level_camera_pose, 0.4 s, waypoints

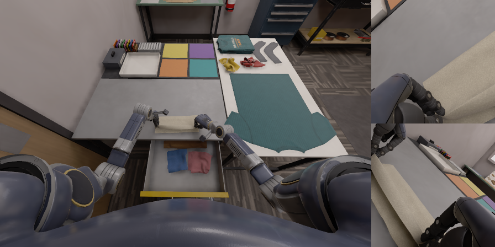R 71 720 400, -22 95 21, -53 -30 79, 0, tips 15 38 125, 25 46 124, 7 49 126, -10 43 56, -22 42 51. L -190 719 406, 1 97 -26, 6 -26 -96, 0, tips 15 -42 125, 25 -51 126, 7 -50 125, -10 -43 56, -22 -42 51. Base. Head 0 60. Camera 1531, 0 87 50, 100 0 0
R518680350478595521447470579000t500500500i500500500m500500500r500500500l500500500 L453680352501597474506474404000t500500500i500500500m500500500r500500500l500500500 B500500500 E500500

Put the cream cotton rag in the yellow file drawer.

R518683349479595522445470578000t503526489i495490495m497487492 L453683352501597476506476403000t503475489i495514494m497510494 E501500
